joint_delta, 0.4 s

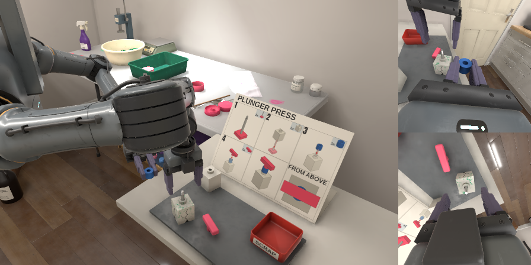R joints 110 36 -117 115 -70 9 -107, 435 -177 147, 0 0 -100, -100 -7 0, 76. L joints 59 42 -97 120 -5 0 -125, 351 -94 151, 8 -96 -26, -100 -8 0, 26. Torso joints 536. Base. Camera 246 -804 741, 30 79 -54, 94 -35 0

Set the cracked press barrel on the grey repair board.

R497495504506501499510500 L497512497513502501494474 B500500500
